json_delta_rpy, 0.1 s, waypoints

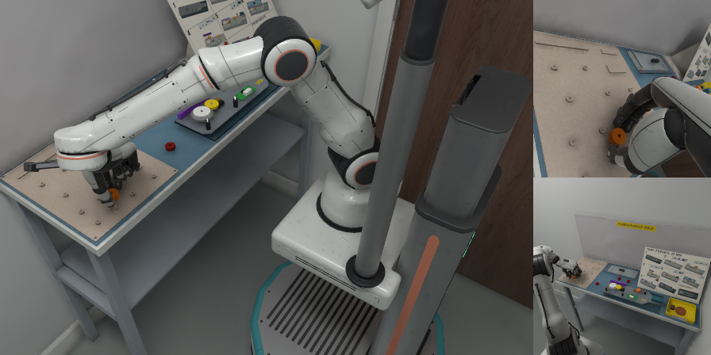R 534 353 22, 0 0 -100, 63 -77 0, 33, tips 22 40 177, 34 94 178, 9 94 178, -14 57 94, -30 56 85. Base. Camera -232 810 872, 40 -59 -70, -83 -56 0

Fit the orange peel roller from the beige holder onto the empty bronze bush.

{"arm": {"position": {"x": -0.2, "y": -0.3, "z": 0.4}, "rotation": {"roll": 0.0, "pitch": -0.1, "yaw": 0.5}, "grip": 0.17, "thumb": {"thumb_x": -0.1, "thumb_y": 3.2, "thumb_z": 0.0}, "index": {"index_x": 0.0, "index_y": -1.3, "index_z": 0.0}, "middle": {"middle_x": 0.0, "middle_y": -1.4, "middle_z": 0.0}, "ring": {"ring_x": -0.1, "ring_y": 0.4, "ring_z": -1.1}, "little": {"little_x": 0.5, "little_y": 0.0, "little_z": 0.3}}}
